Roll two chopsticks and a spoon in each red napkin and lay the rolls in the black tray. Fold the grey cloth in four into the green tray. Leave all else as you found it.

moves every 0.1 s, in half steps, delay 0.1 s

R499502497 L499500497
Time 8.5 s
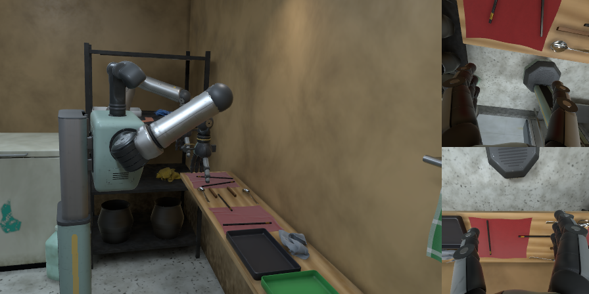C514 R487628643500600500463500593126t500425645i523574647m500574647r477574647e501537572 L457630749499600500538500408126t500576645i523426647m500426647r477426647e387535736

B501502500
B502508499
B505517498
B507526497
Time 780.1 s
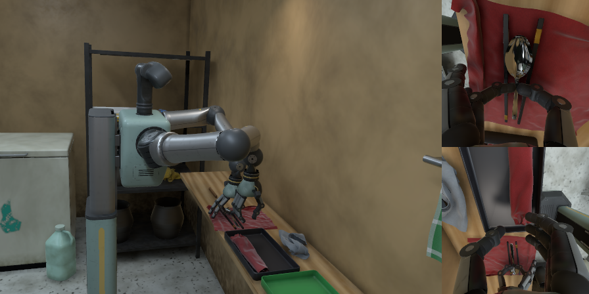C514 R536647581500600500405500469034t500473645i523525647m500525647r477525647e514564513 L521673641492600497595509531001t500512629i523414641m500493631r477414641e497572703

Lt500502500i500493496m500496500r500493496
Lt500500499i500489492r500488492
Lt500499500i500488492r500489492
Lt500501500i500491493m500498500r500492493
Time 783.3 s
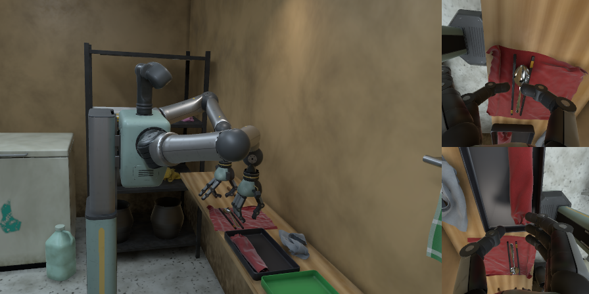C514 R536647581500600500405500469034t500473645i523525647m500525647r477525647e514564513 L513658654500600500595500531016t500518629i523398629m500484631r477399630e487557717

Lt500507507i500504503m500493506r500502502
Lt500524516i500513509m500476515r500509507
Lt500543517i500522514m500461516r500519512
Lt500548510i500523514m500455509r500524514
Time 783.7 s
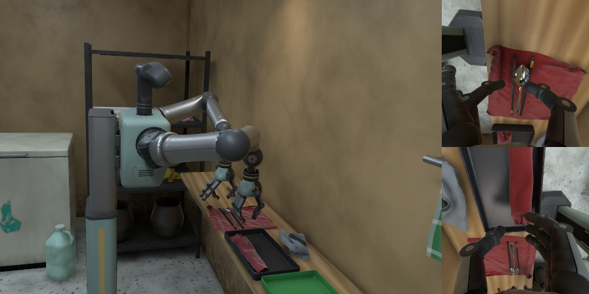C514 R536647581500600500405500469034t500473645i523525647m500525647r477525647e514564513 L513658654500600500595500531044t500530640i523406635m500469643r477404635e487557717

Lr500518509
Lt500519498
Lt500510497m500491498
hold
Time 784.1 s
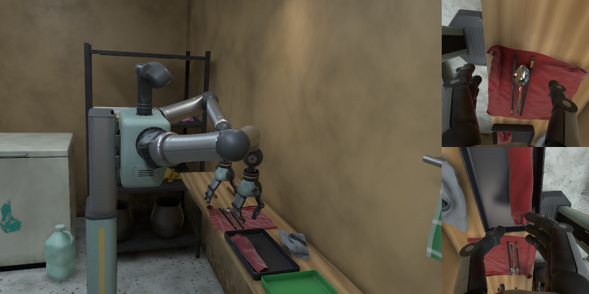C514 R536647581500600500405500469034t500473645i523525647m500525647r477525647e514564513 L513658654500600500595500531125t500572646i523425647m500430648r477425646e487557717

Lt500501499i500503500m500499499r500503500
R495502506 L496500500t500499500i500502500m500501500r500502501
R490504513e506488512 L493500501t500495502i500503501m500503501r500503501
R488504516e505480513 L490502502t500498500i500502500m500502500r500503500
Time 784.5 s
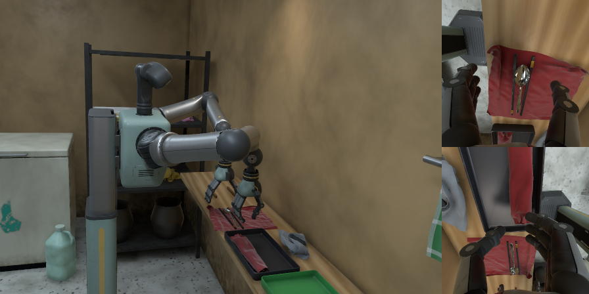C514 R535648582500600500405500469034t500473645i523525647m500525647r477525647e515563514 L512658654500600500595500531126t500573646i523428647m500429647r477428647e487557717

R489504519e506480516 L490502502t500497500i500504500m500504500r500504500
R486504520e508484517 L490502502t500498499m500503499r500503499
R485504522e508484519 L490502502t500498499i500503499m500503499r500504499
R484504524e508478521 L488502501t500497499i500504499m500504499r500504499
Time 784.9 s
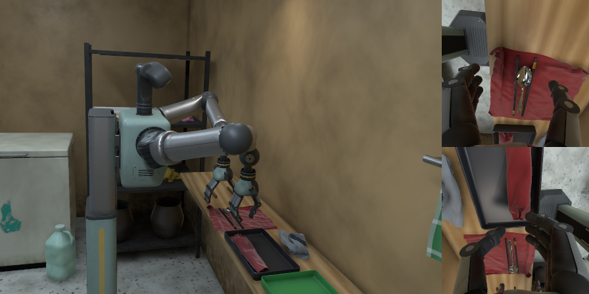C514 R533648586500600499405500469034t500473645i523525647m500525647r477525647e516560518 L510658654500600500595500531118t500569646i523432647m500434647r477433647e487557717

R484504525e507474523 L487502500t500496500i500504500m500505500r500505500
R484504525e509480524 L487502500t500497500i500505500m500505500r500506500
R484506525e511488523 L486502502t500496500i500505500m500505500r500506500
R483506527 L486502502t500493499i500505500m500505500r500506500
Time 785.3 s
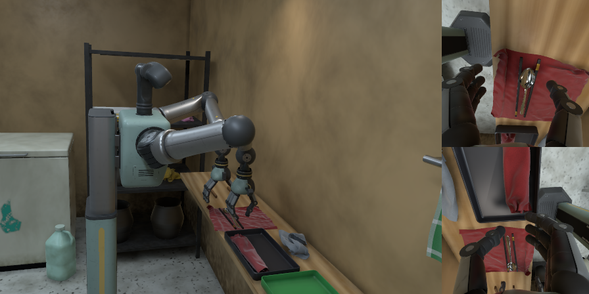C514 R530649591500600499405500469034t500473645i523525647m500525647r477525647e517556522 L508659654500600500595500531109t500566645i523437647m500439647r477439646e487557718

R483506527 L487502500t500491499i500505500m500505500r500506500
R483506527 L487502500t500492499i500505500m500505500r500505500
R483508527 L486502502t500498500i500505500m500505500r500505500
R483508527 L486502502t500497500i500505500m500505500r500505500
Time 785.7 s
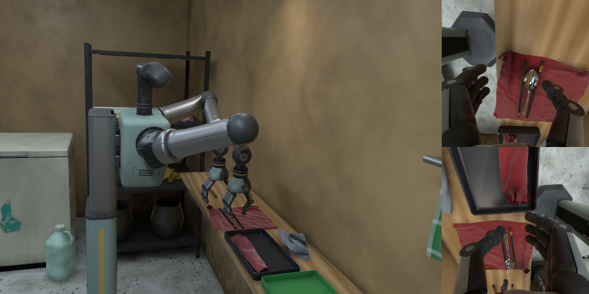C514 R527650597500600500405500469034t500473645i523525647m500525647r477525647e521555528 L506659654500600500595500531094t500557645i523444647m500445646r477446646e486557719

R484506525 L488502501i500505500m500505500r500505500
R483506523 L488502501t500494500i500505500m500506500r500505500
R483508521 L487502500i500505500m500506500r500505500
R483508521 L487504500t500493500i500505500m500505500r500505500
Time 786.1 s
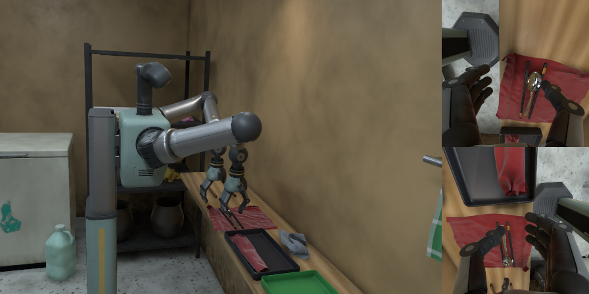C514 R523652603500600499405500469034t500473645i523525647m500525647r477525647e524554535 L503659654500600500595500531083t500553645i523450647m500452646r477452646e486557719

R484508519 L490504502t500496500i500505500m500505500r500505500
R485508517502502501500 L491502500t500494500i500505500m500505500r500505500
R489510515 L491502500t500492500i500505500m500505500r500506500
R490510511500500500500 L491504500t500491500i500505500m500505500r500505500
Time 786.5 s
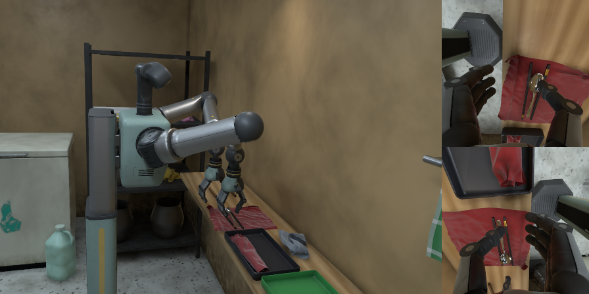C514 R520653607500600500405500470034t500473645i523525647m500525647r477525647e526555539 L501659654500600500595500531071t500547645i523456646m500458646r477458646e486557720

R489510508 L493504501t500491500i500505500m500505500r500505500
R490510506e503498512 L493504501t500496500i500505500m500505500r500504500
R491512505e502498510 L496506500t500495500i500505500m500505500r500505500
R492516503 L496510500t500495500i500505500m500504500
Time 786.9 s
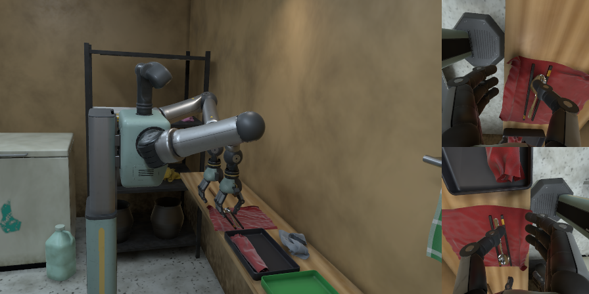C514 R519655609500600500405500469034t500473645i523525647m500525647r477525647e527555541 L500660655500600500595500531060t500540645i523461646m500463646r477463646e486557720

R492518503 L496512500t500495500i500505500m500505500r500505500
R490520502 L496514500t500495500i500505500
R490522502 L496514500t500495500i500505500m500505500r500505500
R492522503 L496516498t500495500i500505500
